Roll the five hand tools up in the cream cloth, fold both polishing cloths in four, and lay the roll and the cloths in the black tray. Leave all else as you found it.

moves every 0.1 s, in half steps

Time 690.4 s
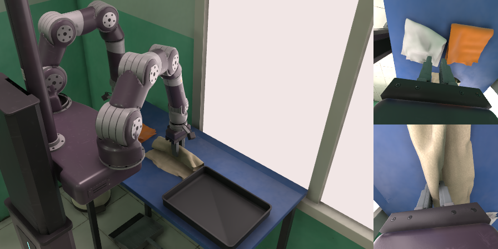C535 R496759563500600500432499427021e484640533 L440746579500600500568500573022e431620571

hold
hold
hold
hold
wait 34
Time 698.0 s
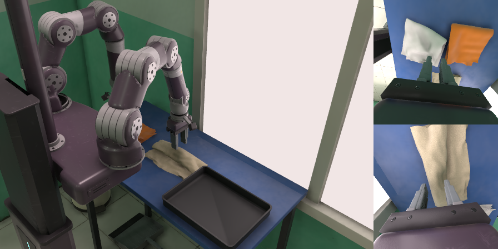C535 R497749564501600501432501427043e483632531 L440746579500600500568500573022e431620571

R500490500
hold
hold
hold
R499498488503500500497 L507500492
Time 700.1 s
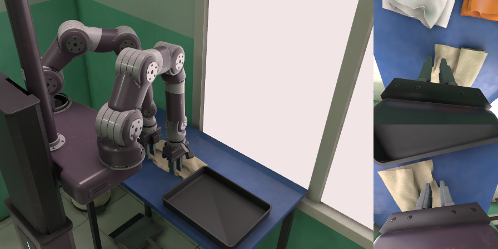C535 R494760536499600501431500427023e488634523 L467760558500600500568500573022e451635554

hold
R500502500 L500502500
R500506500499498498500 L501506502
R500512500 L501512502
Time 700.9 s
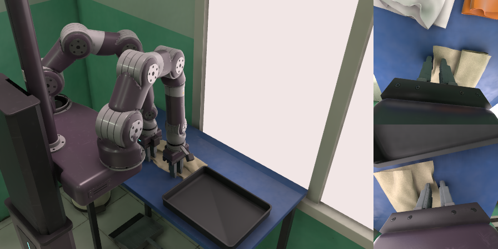C535 R494763536500600500432500427023e488638524 L467764559500600500568500573022e453639554

hold
hold
R497500500 L500500500
R497502500 L500502500
R499502498 L499502498
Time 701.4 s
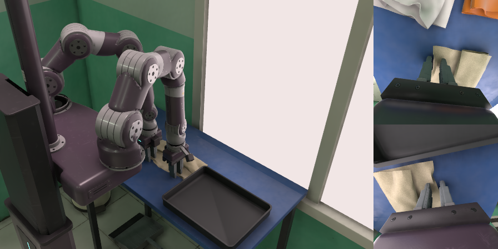C535 R494764536500600500432500427023e488638524 L467764559500600500568500573022e453639555

R499502498 L499502498
R499502498
R500502500500500500496 L499504498500500500496
L500502500
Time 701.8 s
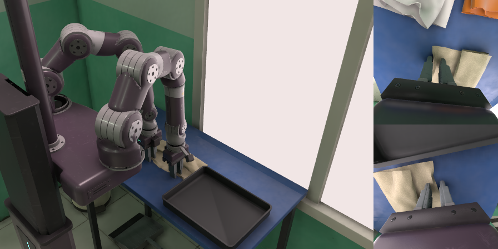C535 R494764536500600500432501427019e488639524 L468765559500600500568499573018e453639554

R501502502500500500496 L498502501498500501494
L501502502
R501502502500500500495 L501502502500500500497
R502502503 L502502503
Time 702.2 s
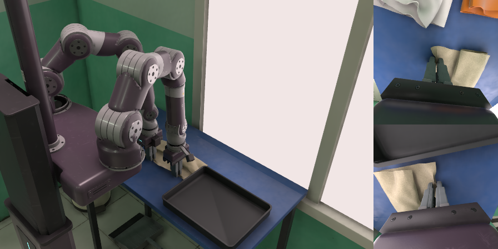C535 R495764537500600501432501427009e488639524 L468764560500600500568500573008e453639555

R502502503498500501497 L500502503500500500497
R502502503 L500502503
L501502502500500500504
R501502502 L502502503
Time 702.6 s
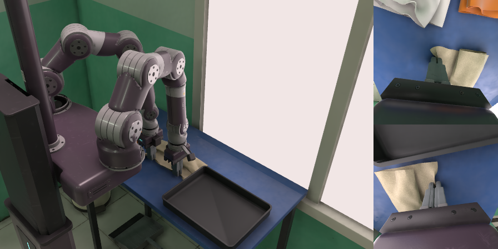C535 R495764537500600500432500427005e488639525 L468764560500600500568500573003e453639555

R502502503 L502502503500500500495
R502502503 L502502503
R502502503
L501502502
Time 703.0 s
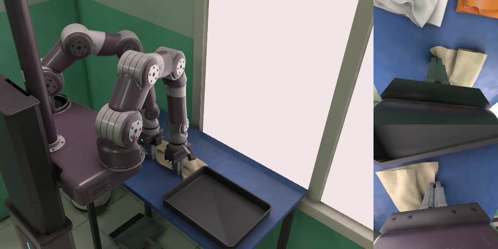C535 R496764538500600500432500427005e489639525 L469764561500600500568500573002e453639556

hold
hold
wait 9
R500498500 L498498501
R501492502 L500494503
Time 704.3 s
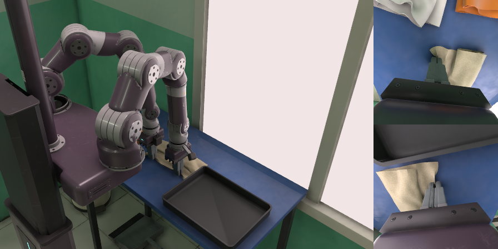C535 R496764538500600500432500427005e489639525 L469764561500600500568500573002e453639556

R504484505500500497500 L504484505
R505476506 L506474508500498500500
R506474508498500501495 L507472509500498503500
R507476509497500502500 L510474513498500504500
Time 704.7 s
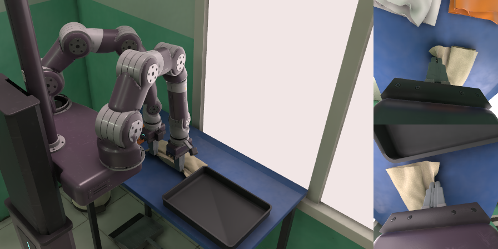C535 R498759540500600499432499427002e489635524 L471759563499600500568501573002e452636556

R511478511495500504500 L514476515498500507500
R513480513494500502500 L515478516498500507500
R514484515492500503500 L514482517498500507500
R512488516491500505500 L515486519496500508500
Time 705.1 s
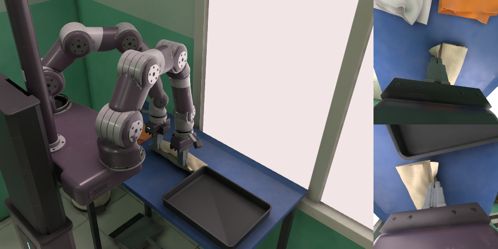C535 R501755543497600494432494427002e490633525 L474755567494600498568506573002e452634558

R514490517491500505500 L516488518495500509500
R515492516491500505500 L516490518495500509500
R510494510494500505500 L511494514498500507500
R505496506497500502500 L506496508499500506500
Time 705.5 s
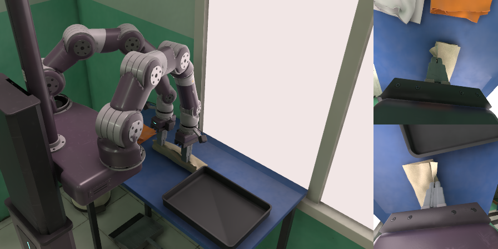C535 R503754546494599489432487427002e492635526 L478754570488599495567512573002e453635561

hold
R499498498
hold
hold
hold
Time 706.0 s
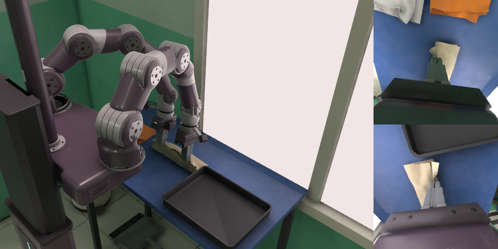C535 R504754546494599488432487427002e492635526 L478753571487599495567513573002e454636561

R500498500498500501500 L501500502
R502498503 L504500505
R505500506497500502500 L508498507498500501500
R507500509495500504500 L510498510498500504500
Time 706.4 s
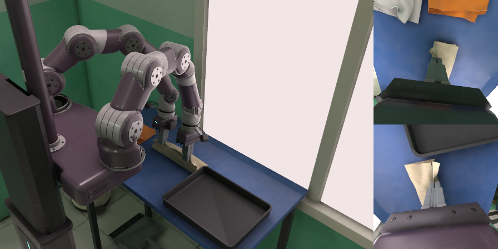C535 R505754547492599487433485428002e492636527 L479754572486599494567514573002e454637561

R511498511494500505500 L511500511498500504500
R510500510492500503500 L511500511498502504500
R510500513494500502500 L510500513498502504500
R510500513495500504500 L510502513498500504500
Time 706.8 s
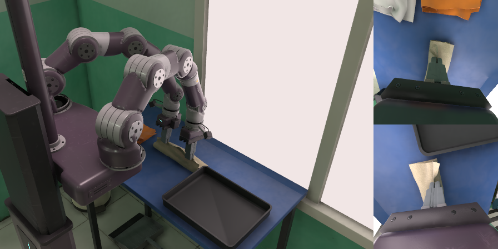C535 R507754550490598482433480429002e494639529 L482754575483598493567517572002e455640563

R511502511494500505500 L510504513497498505500
R511504511494502505500 L511504511497500505500
R509504511492500503500 L511504511498500504500
R507502509494500502500 L510504510498500504500
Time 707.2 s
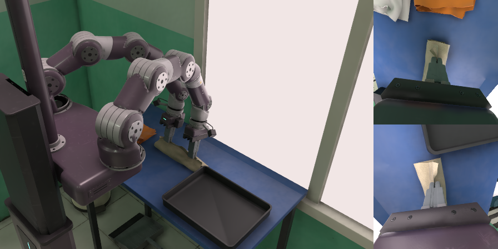C535 R510755553486597478433474430002e496645530 L484755577479597490566521572002e457645565

R506500508497500502500 L506504508
R504500505 L502502503498500501500
R501500502498500501500 L501498502
hold
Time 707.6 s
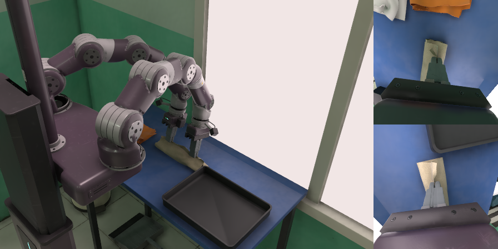C535 R511755554484596475434471430002e497647531 L486756579477597489566524572002e457648566

hold
hold
hold
hold
R500498500502500499500 L500500500
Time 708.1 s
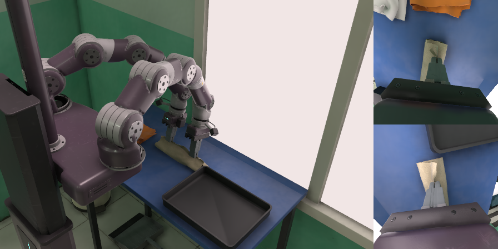C535 R511755554484596475434471431002e497647531 L486756579477597489566523572002e457648566

R502498503 L502500503
R508498507503500498500 L505500506502500499500
R510498510505500496500 L509500511502500496500
R511498514505500496500 L510500513503500495500
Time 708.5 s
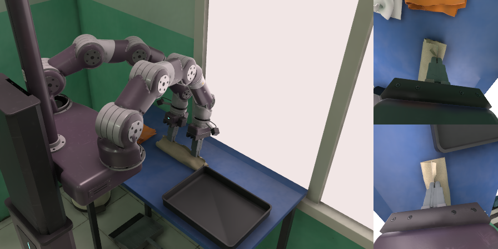C535 R513755556486596477434474430002e497647531 L488756581479597490566522572002e457649566

R511500514506500498500 L510500513503500495500
R511500511508500497500 L510500513502500493500
R511500511506500495500 L510502513502500493500
R511502514506500495500 L510502513504500492500
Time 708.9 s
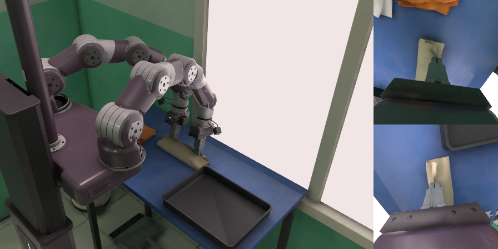C535 R516756559489598482433479429002e498648531 L490757584483598492567517572002e457649567

R510502513508500497500 L510502513504500492500
R509500508506500498500 L506500508503500495500
R504500505503500498500 L504500505502500496500
R501500502
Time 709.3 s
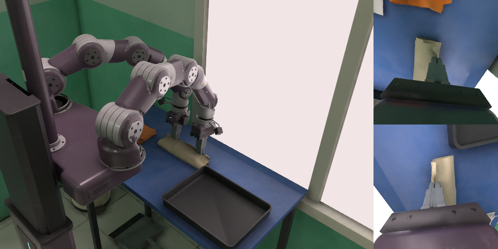C535 R518756561490598485433483428002e498648531 L492757585487599494567513573002e457649568

hold
L499498498
hold
hold
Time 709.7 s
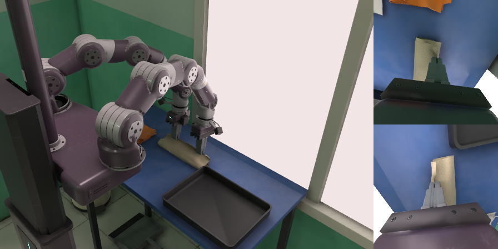C535 R518756561491598485433483428002e498648531 L492757585487599494567513573002e457649568

hold
hold
hold
hold
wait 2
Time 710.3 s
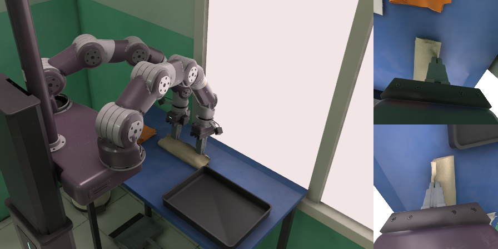C535 R518756561491598485433483428002e498648531 L492757585487599494567513573002e457649568

hold
R497498500500500500510 L499498498500500500510
hold
R499498498
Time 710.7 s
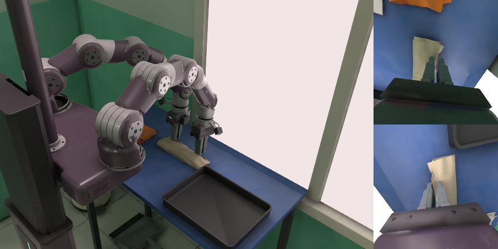C535 R518756561490598485433483428012e498648531 L492757585487599494567513573012e457650568

hold
hold
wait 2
R501500502502500499500 L500500503
R505504506502500499503 L502504506502500499503
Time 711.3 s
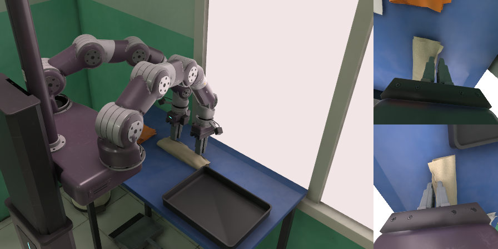C535 R518757561491599486433483428012e498649531 L492758586487599494567513573012e457650568

R511506514505500496500 L510506513503500495500
R516506520512500493506 L519504521504500492500
R520502522515500490500 L520500525506500488500
R520494525515500490508 L518494526507500487504
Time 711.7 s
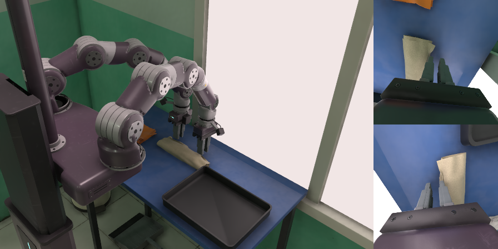C535 R521758565494599491432489427020e499650531 L495759589491600496568509573015e456652569

R512486521514500492500 L511484524506500488500
R501480514511500491507 L503478523505500491500
R489480506 L491474517503500495500
R481482502502500499508 L484472512
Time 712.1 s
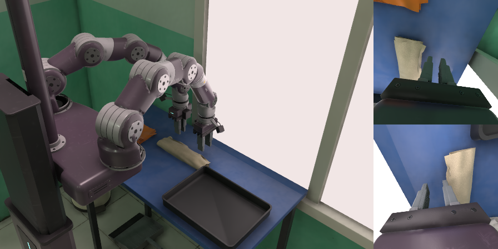C535 R523755569500600500432500427035e497646530 L497756594499600500568501573019e454647571

R479482499 L480470510
R478484497500500500507 L480472510500500500503
R478482497 L480472510
R478482497500500500507 L480472510
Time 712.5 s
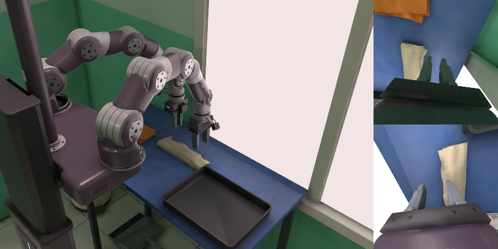C535 R518752569501600500432501427050e494641530 L493749597500600500568500573022e452641572

R478484497 L483472511
R479486499500500500503 L485474510
R483488498 L487482505
R490492497 L490488503
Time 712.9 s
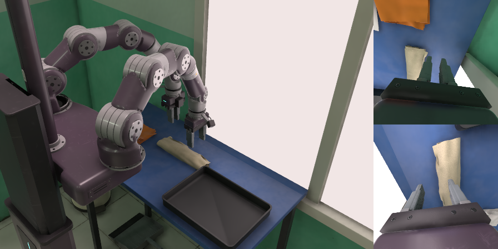C535 R514749569501600501432501427060e492638530 L490744600500600500568500573022e449636573

R496496498
hold
L499498498
hold
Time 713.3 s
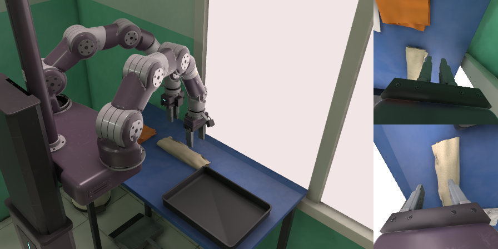C535 R513749569501600500432501427060e492637530 L489743600500600500568500573022e449636573

L497498500500498500503
R496498498 L493498501500494500500
R493498498500500500503 L486496501500490500500
R490498497 L474492505500482500500
